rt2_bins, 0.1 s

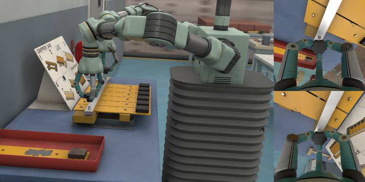R 542 -133 135, 0 -1 -100, 99 -10 0, 33, tips 0 -24 146, 20 12 146, -23 13 146. L 533 308 137, 0 0 -100, -60 -80 0, 33, tips 0 24 145, 23 -13 145, -19 -12 145. Base. Camera 315 1422 516, 4 -95 -30, -100 -6 5

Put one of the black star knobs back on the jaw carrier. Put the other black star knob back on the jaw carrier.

0 128 128 127 128 128 128 221 128 128 128 128 128 128 128 128 128 128 128 126 128 128 128 223 128 131 130 132 126 131 124 126 131 128 128 128
